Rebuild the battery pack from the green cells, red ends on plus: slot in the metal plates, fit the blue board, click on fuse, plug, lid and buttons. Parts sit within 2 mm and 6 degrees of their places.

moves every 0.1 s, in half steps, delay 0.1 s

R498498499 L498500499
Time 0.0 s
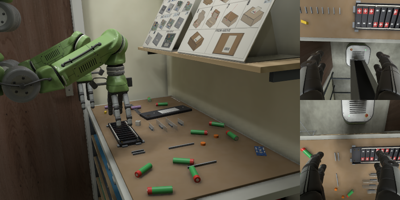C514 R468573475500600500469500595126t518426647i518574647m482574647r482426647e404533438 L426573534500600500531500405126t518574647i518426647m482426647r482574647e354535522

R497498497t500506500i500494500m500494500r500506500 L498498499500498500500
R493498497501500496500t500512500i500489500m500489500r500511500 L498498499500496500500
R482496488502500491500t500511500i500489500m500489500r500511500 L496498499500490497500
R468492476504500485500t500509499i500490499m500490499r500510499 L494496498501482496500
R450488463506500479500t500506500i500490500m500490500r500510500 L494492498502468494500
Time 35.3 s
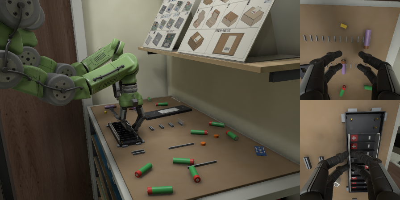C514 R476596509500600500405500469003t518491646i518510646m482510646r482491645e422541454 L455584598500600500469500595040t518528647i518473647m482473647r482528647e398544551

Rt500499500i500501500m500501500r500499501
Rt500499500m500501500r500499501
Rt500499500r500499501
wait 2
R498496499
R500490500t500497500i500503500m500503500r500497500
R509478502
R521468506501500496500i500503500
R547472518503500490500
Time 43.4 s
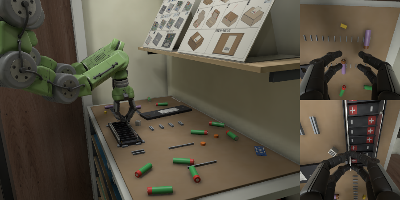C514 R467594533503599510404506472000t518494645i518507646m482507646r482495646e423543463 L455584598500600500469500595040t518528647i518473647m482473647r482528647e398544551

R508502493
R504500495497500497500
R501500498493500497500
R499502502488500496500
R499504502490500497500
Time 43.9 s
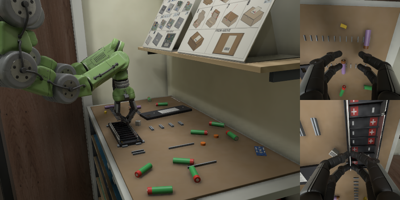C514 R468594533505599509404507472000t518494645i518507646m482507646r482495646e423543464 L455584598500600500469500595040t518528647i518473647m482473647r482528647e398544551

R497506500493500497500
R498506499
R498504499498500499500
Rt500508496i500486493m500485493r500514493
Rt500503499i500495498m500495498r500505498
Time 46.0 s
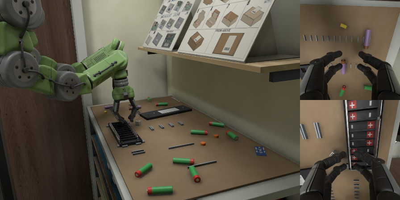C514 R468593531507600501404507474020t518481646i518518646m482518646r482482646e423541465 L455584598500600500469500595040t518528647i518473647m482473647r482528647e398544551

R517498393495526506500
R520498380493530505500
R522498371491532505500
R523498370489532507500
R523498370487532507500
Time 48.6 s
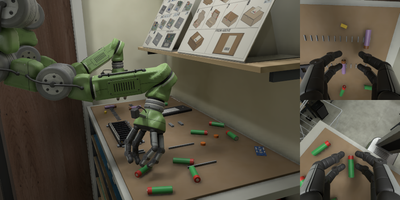C514 R486592426470587460420500560025t518480646i518520647m482520647r482479646e428533442 L455584597500600500469500595040t518528647i518473647m482473647r482528647e398544551

R499520502t500502500i500497500m500497500r500502500
R497520500502500501500t500504500i500495500m500495500r500505500
R498514499t500504500m500495500
R498508499t500504500i500495500m500495500r500505500
R498502499t500504500i500495500m500495500r500505500
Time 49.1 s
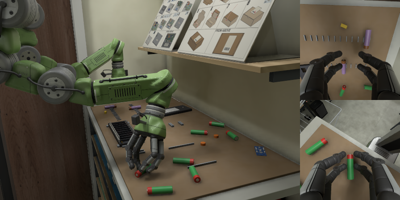C514 R486596427470587460420500560016t518484646i518516647m482516647r482484646e429536442 L455584597500600500469500595040t518528647i518473647m482473647r482528647e398544551

Rt500504500i500495500m500499500r500499500
Rt500504500i500495500m500500499r500500499
Rt500504500i500495500m500500499r500500499
Rt500504500i500495500
Rt500504500i500495500r500500501
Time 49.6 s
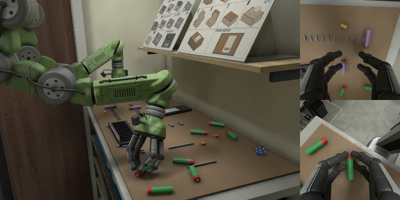C514 R486597427470587460420500560003t518490646i518509647m482516647r482483646e429536442 L455584597500600500469500595040t518528647i518473647m482473647r482528647e398544551

Rt500504500i500496500r500500501
Rt500501500i500498499m500498500r500502500
Rt500503498i500493497m500493498r500507497
Rt500502498i500495497m500495498r500505497
Rr500505498
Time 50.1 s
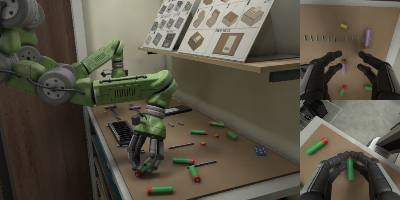C514 R486597427470587460420500560000t518493646i518506647m482515647r482484647e429536442 L455584597500600500469500595040t518528647i518473647m482473647r482528647e398544551

Rt500502499
Rr500504499
hold
hold
hold
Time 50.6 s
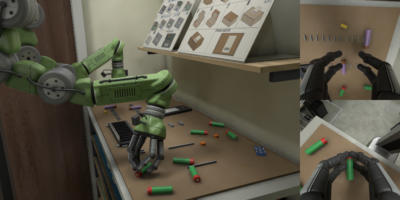C514 R486597427470587460420500560000t518492646i518505646m482515646r482484646e429536442 L455584597500600500469500595040t518528647i518473647m482473647r482528647e398544551

R498496499
R497490500
R496478505500496500500
R496470512504492501500
R489470532512480502500
R483478556520466504500
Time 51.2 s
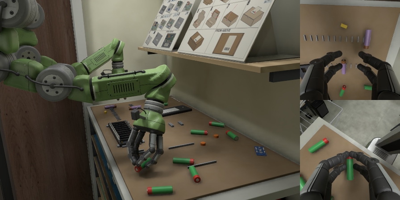C514 R486592428471587461418498557000t518492646i518505646m482515646r482484646e428534442 L455584597500600500469500595040t518528647i518473647m482473647r482528647e398544551

R479486578526452503500
R477492589530444501500e459516503
R472496598531438499500e456526500 Le503502503
R471498603531434499500
R472496605528430497500
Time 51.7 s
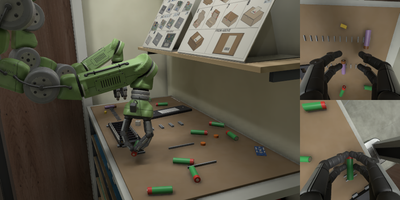C514 R481590448485594471402489517000t518492646i518505646m482515646r482484646e418535442 L455584598500600500469500595040t518528647i518473647m482473647r482528647e398545551

R473498607528430494500
R472498605525430492500
R470498607522428489500
R470500607518428484500
R472500608517426483500
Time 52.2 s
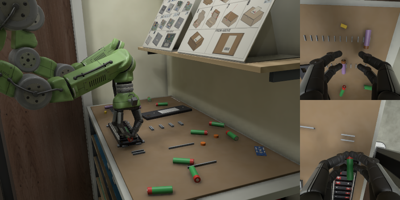C514 R475590476503599488411497455000t518492646i518505646m482515646r482484646e410540441 L455584597500600500469500595040t518528647i518473647m482473647r482528647e398545551

R473500607513428480500
R473498607510428478500
R472500608507428475500
R473500607506430474500
R473500607503430471500
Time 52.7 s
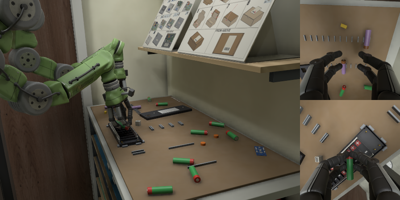C514 R468590507526596507463516408000t518492646i518505646m482515646r482484646e408544441 L455584597500600500469500595040t518528647i518473647m482473647r482528647e398545551

R474500602499434469500
R475502595497440469500
R478502582497448472500
R484500564498458478500t500502499
R489498545498470483500
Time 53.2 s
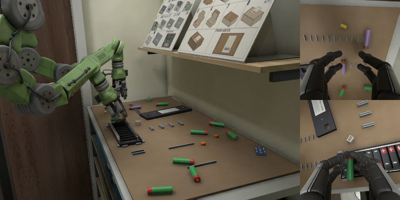C514 R462590531541588522519516403000t518492646i518505646m482515646r482484646e409547446 L455584598500600500469500595040t518528647i518473647m482473647r482528647e398545551

R494500526499484489500i500497499
R496500512499492494500
R497498503
hold
hold
hold
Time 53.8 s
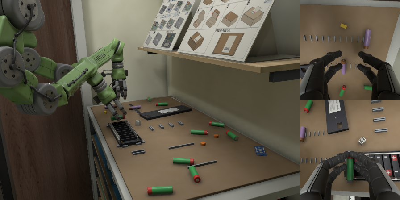C514 R461590537544586526530512406000t518492646i518505646m482515646r482484646e410547448 L455584598500600500469500595040t518528647i518473647m482473647r482528647e398545551

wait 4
R497500497503498493500
R495502496507496485500
R495506496506498487500
R497506495503500493500
R497504497
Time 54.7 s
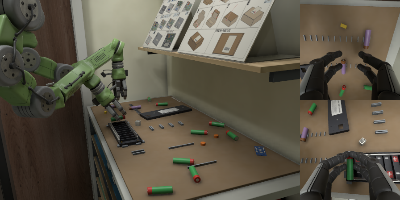C514 R461590537549582529533513406000t518492646i518505646m482515646r482484646e408549445 L455584598500600500469500595040t518528647i518473647m482473647r482528647e398545551

R495506496500500500500e500494497
R497508497497500507500
R498508499496500512500
R501508498497500510500
R501506498498500509500
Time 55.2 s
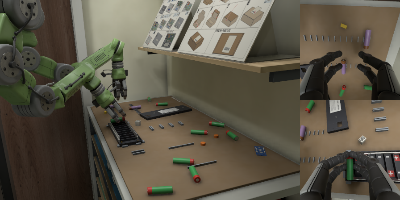C514 R461593536547584528532513406000t518492646i518505646m482515646r482484646e409548446 L455584598500600500469500595040t518528647i518473647m482473647r482528647e398544551

R501504498
R500502500m500496499
Rt500499500i500500499m500498499r500503499
Rt500493501i500508500m500502500r500499500
Rt500489500i500513500m500504500r500497500
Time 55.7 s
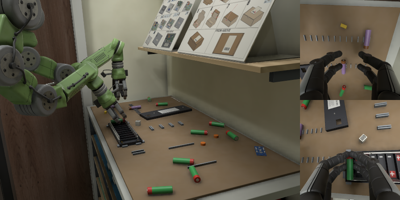C514 R461594537544586527532513406000t518492646i518506646m482515646r482484646e409548447 L455584598500600500469500595040t518528647i518473647m482473647r482528647e398544551

Ri500512501m500504501
Rt500495500i500508501r500497500
hold
R500498497r500499500
R498496496
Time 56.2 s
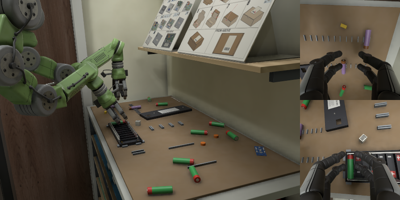C514 R461594537544586527532513406022t518481646i518519647m482519647r482481646e409548447 L455584598500600500469500595040t518528647i518473647m482473647r482528647e398544551

hold
hold
hold
hold
hold
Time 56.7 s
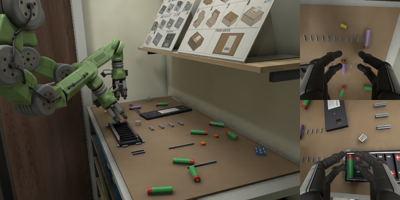C514 R461594537544586527532513406022t518481646i518519647m482519647r482480646e409548447 L455584598500600500469500595040t518528647i518473647m482473647r482528647e398544551

R500494497
R501488498t500497500i500503500m500503500r500497500
R507478495t500491500i500509500m500509500r500492500
R519470489500500497500t500486500i500514500m500514500r500487500
R544472477499502494500t500484500i500517500m500517500r500484500
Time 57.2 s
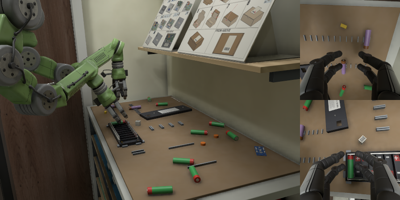C514 R462591536544586527532513406029t518477646i518522647m482522647r482477646e409547447 L455584598500600500469500595040t518528647i518473647m482473647r482528647e398544551

R570480464499506492500t500483500i500518500m500518500r500482500
R594488453499508489500t500488500i500513500m500513500r500486500
R607490447497508487500
R615490444498508486500
R618492443498508486500
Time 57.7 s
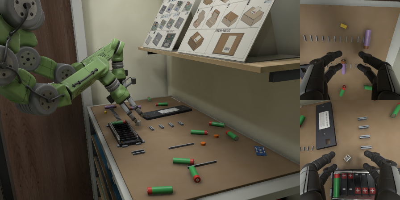C514 R478587529550583525529511405071t518456647i518543647m482543647r482457647e411547446 L455584598500600500469500595040t518528647i518473647m482473647r482528647e398544551

R619494442497508485500
R619494442498508483500
R619496442498508483500
R619498442498508483500
R619500442500508484500
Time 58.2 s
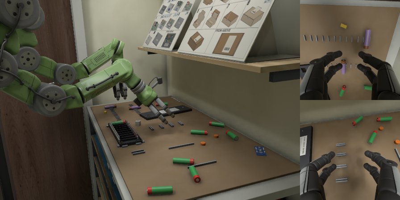C514 R509585514561577520524506403074t518455647i518545647m482545647r482455647e417548449 L455584598500600500469500595040t518528647i518473647m482473647r482528647e398544551

R620502443500508484500
R620504443500508484500
R618506443500508484500
R615506444500508484500
R612506447500506484500
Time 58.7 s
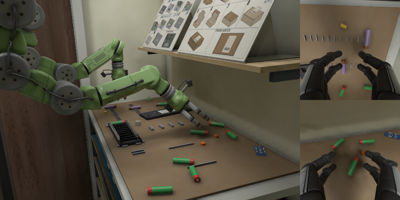C514 R544586498572568514517502401074t518455647i518545647m482545647r482455647e431548452 L455584598500600500469500595040t518528647i518473647m482473647r482528647e398544551

R604506450498506486500
R588506458499506489500
R564508469500504490500
R539512480501502493500
R516512490
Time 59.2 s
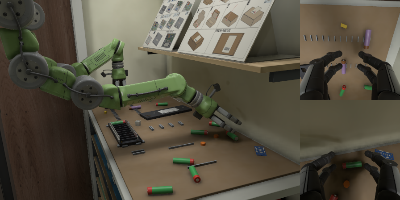C514 R569588487579560510512500401074t518455647i518545647m482545647r482455647e446545454 L456584597500600500469500595040t518528647i518473647m482473647r482528647e398544551

R505508497
hold
hold
hold
hold
hold
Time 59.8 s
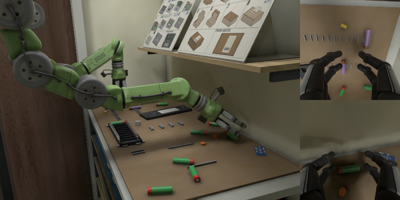C514 R572590485580559509512500401074t518455647i518545647m482545647r482455647e448545454 L455584597500600500469500595040t518528647i518473647m482473647r482528647e398544551

hold
hold
R497498500
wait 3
R497498500500496500500
R496500502500492500500
R496510502500490500500
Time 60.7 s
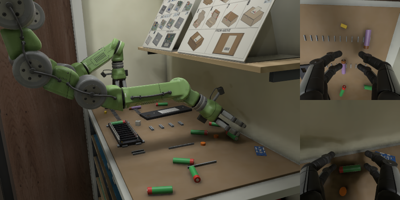C514 R571590486580559511513500401074t518455647i518545647m482545647r482455647e448545454 L455584597500600500469500595040t518528647i518473647m482473647r482528647e398544551

R497520500500492500500t500503500i500498500m500498500r500503500
R498526499500494500500t500509500i500492500m500492500r500509500
R498520499t500508500i500493500m500493500r500508500
R498512499t500504500i500494499m500494499r500506500
Rt500507499i500488498m500488498r500512499
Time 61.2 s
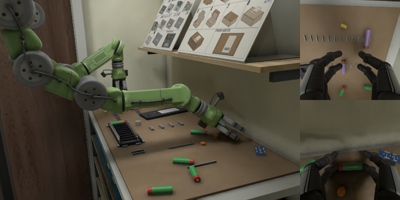C514 R571595486579559515519500402060t518463647i518539647m482540647r482461647e449545453 L455584597500600500469500595040t518528647i518473647m482473647r482528647e398544551

Rt500511498i500483497m500482497r500518497
R496500499
Ri500493499m500483497
Rt500495502i500509502m500494500r500506500
Rm500493500
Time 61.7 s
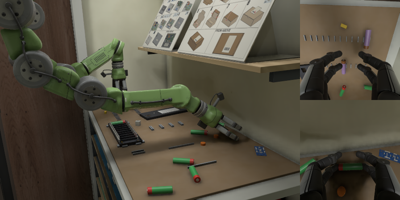C514 R571595486580559515519500402033t518473645i518523644m482538646r482462646e449546453 L455584597500600500469500595040t518528647i518473647m482473647r482528647e398544551

Rm500492500r500508500
Rt500498500m500490500r500509500
Rm500489499r500510499
Rm500488499r500511499
Rm500487498
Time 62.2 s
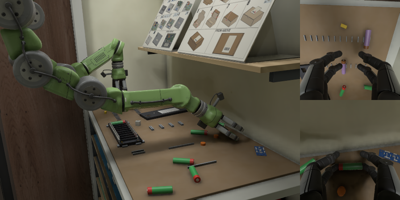C514 R571595486579559515519500402050t518467647i518533646m482539647r482462647e449546453 L455584597500600500469500595040t518528647i518473647m482473647r482528647e398544551

Rm500486498r500513498
R498496499m500485498
R498490499m500484498r500514498
R494476498500502500500m500483497r500515497
R486460499500504500500m500482497r500516497
R461456497502510501500m500481497r500517497
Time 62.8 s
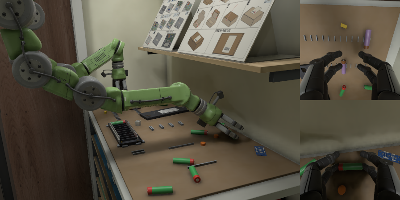C514 R571594486579559515518500402050t518467647i518533646m482538647r482462647e448545453 L456584597500600500469500595040t518528647i518473647m482473647r482528647e398544551

R434460493500518503500r500518497
R407472492499526504500m500480496r500519497
R388480489501532506500m500479496r500520496
R376490488499536504500m500478495r500521496
R372494487497538503500m500477495
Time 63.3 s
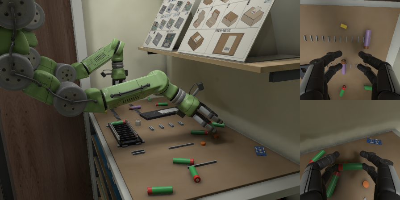C514 R549585484578562499498501400050t518467647i518533646m482538647r482462647e433549451 L455584597500600500469500595040t518528647i518473647m482473647r482528647e398544551

R371500488499538502500r500522495
R374502488498538499500m500476495r500523495
R382506487498536496500m500475494r500524495
R391510489497532495500m500474494r500525494
R409516491498526496500r500526494
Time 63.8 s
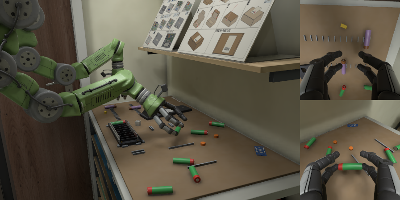C514 R520586481575562476470500405050t518467647i518533646m482537647r482462647e414551446 L455584598500600500469500595040t518528647i518473647m482473647r482528647e398544551

R431520493498520496500m500473494r500527494
R455528495500514497500m500472493
R474532497498510499500m500471493r500528493
R487528497r500529493
R493522499m500470492r500530492
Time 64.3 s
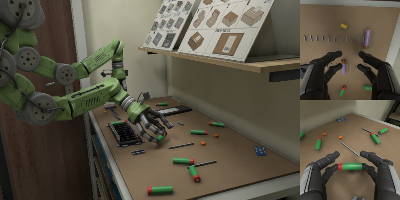C514 R504592479572559463454500411050t518467647i518533646m482537647r482462647e410553442 L455584597500600500469500595040t518528647i518473647m482473647r482528647e398544551

R498514499m500469492
R498510499t500496500i500505500m500473493r500527493
Rt500490500i500510500m500478495r500521495
Rt500489500i500512500m500482496r500518496
Rt500492500m500484496r500516496
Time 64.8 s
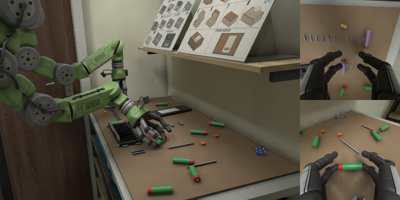C514 R504595479572559463454500411063t518460647i518539646m482537647r482462647e410553443 L455584597500600500469500595040t518528647i518473647m482473647r482528647e398544551

Rm500485497r500515497
Rm500486497r500514497
Rm500488498r500512498
Rm500489498r500511498
Rm500491498r500510498
Rm500492499r500508499
Rm500493499r500507499
Rm500495499r500506499
Rm500496500r500504500
Rm500497500r500503500
Rm500498500r500502500
Rm500499500r500501500
Rm500501500r500500501
Rm500501500r500498500
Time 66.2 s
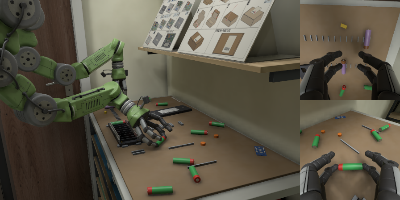C514 R504595479572559463454500411074t518455647i518545646m482539646r482461646e410553443 L455584598500600500469500595040t518528647i518473647m482473647r482528647e398544551

Rm500502500r500498500
Rm500504500r500496500
Rm500505500r500496500
Rr500496500
hold
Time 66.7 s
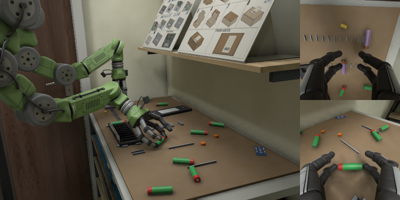C514 R504595479572559463454500411075t518455647i518545646m482544646r482456647e410553443 L455584598500600500469500595040t518528647i518473647m482473647r482528647e398544551

hold
R498494499
R498488499
R498476499503502500500
R498466496507506501500t500503500i500497500m500497500r500503500
R500464497520514504500t500509500i500491500m500491500r500509500
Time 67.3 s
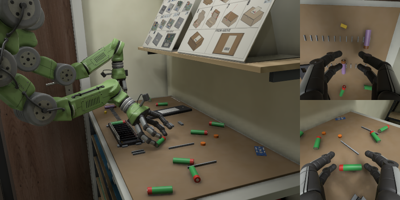C514 R504592479572559463454501411074t518455647i518545646m482545646r482455646e410553443 L455584598500600500469500595040t518528647i518473647m482473647r482528647e398544551

R498470499533522506500t500512500i500488500m500487500r500512500
R498482499545532508500t500512500i500488500m500488500r500512500
R498490499550540512500t500512500i500488500m500488500r500512500
R501494498553548514500t500512500i500488500m500488500r500512500
R501496498553552517500t500504500i500496500m500496500r500504500
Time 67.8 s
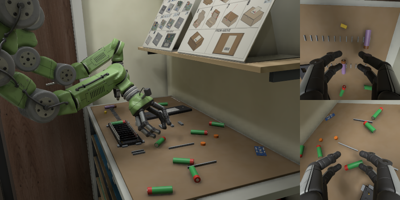C514 R503587479558576470432524431041t518472647i518529646m482529646r482471647e412551444 L455584597500600500469500595040t518528647i518473647m482473647r482528647e398544551

R500498497552556519500t500504499i500494499m500494499r500507499e531486515
R500500497548558520500t500502500i500498500m500499500r500502500
R500502497544560522500t500504500i500496500m500496500r500504500
R500506497540562524500t500501500i500498500m500498500r500502500
R500506497536562526500t500506498i500491498m500491498r500510497
